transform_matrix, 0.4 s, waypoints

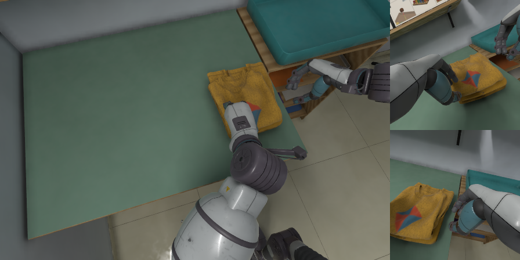R 507 -203 100, 7 35 -94, 98 -18 0, 30, tips 21 32 153, 30 83 155, 6 83 154. L 465 15 100, 21 -20 -96, -97 3 -22, 31, tips 22 -33 153, 30 -84 154, 6 -84 154. Base. Camera 259 241 721, 35 -15 -93, -34 -94 2
right matrix: 0.167 0.984 0.067 0.507 0.921 -0.180 0.346 -0.203 0.352 0.004 -0.936 0.100; gripper: 0.030; thumb: 0.021 0.032 0.153; index: 0.030 0.083 0.155; middle: 0.006 0.083 0.154
left matrix: -0.077 -0.974 0.214 0.465 -0.980 0.034 -0.198 0.015 0.186 -0.225 -0.957 0.100; gripper: 0.031; thumb: 0.022 -0.033 0.153; index: 0.030 -0.084 0.154; middle: 0.006 -0.084 0.154
base: 0.000 0.000 0.000

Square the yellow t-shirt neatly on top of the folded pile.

right matrix: -0.285 0.959 0.004 0.557 0.930 0.275 0.244 -0.188 0.232 0.073 -0.970 0.111; thumb: 0.021 0.033 0.154; middle: 0.006 0.083 0.155
left matrix: -0.015 -0.992 0.126 0.499 -0.956 -0.023 -0.292 0.032 0.292 -0.125 -0.948 0.109; thumb: 0.022 -0.032 0.153
